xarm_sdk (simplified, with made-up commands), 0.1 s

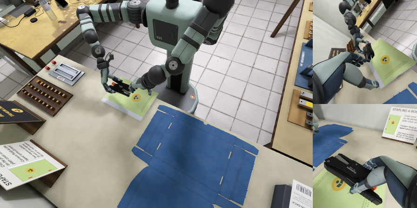R 461 -136 904, -14 65 -75, 98 -1 -20, 62, tips 12 -2 106, 18 72 106, 3 73 106, -11 75 103. L 463 50 988, 0 0 -100, -6 100 0, 66, tips 13 -1 105, 18 -78 105, 3 -81 105, -10 -82 102. Base. Camera 773 345 1606, -39 -28 -87, -49 87 -6
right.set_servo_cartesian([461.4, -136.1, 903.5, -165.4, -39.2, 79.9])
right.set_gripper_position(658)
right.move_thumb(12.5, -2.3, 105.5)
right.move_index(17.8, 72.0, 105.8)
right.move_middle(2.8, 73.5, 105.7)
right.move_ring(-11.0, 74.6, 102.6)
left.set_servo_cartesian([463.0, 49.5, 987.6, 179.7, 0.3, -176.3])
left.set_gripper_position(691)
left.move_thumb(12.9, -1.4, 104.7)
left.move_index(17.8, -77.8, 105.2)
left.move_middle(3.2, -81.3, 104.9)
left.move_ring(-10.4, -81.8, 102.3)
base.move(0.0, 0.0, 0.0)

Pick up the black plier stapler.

right.set_servo_cartesian([456.1, -125.7, 904.5, -154.9, -40.3, 69.1])
right.set_gripper_position(497)
right.move_thumb(13.4, 15.1, 107.4)
right.move_index(17.6, 60.4, 104.9)
right.move_middle(3.2, 67.8, 105.0)
right.move_ring(-10.2, 70.6, 102.6)
left.set_servo_cartesian([453.0, 6.9, 1009.1, 180.1, 0.5, -179.8])
left.set_gripper_position(601)
left.move_thumb(12.9, -5.4, 104.7)
left.move_index(17.8, -72.8, 105.2)
left.move_middle(3.2, -74.6, 104.9)
left.move_ring(-10.4, -77.8, 102.3)
base.move(0.1, -0.2, 0.0)
